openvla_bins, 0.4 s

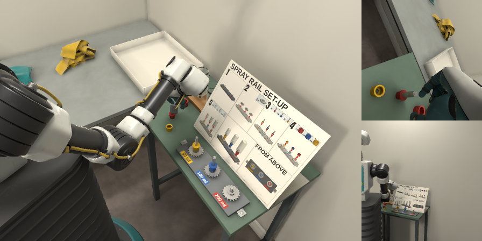R -14 -62 1087, 19 45 87, -82 -41 39, 17, tips 15 25 124, 15 70 126, 7 44 74, -10 40 66, -21 39 59. Base. Camera 1631, 0 -69 -72

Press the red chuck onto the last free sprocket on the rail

115 120 147 129 119 119 47 128 128 128 128 128 128 128 128 128 128 128 128 128 128 128 128 128 128
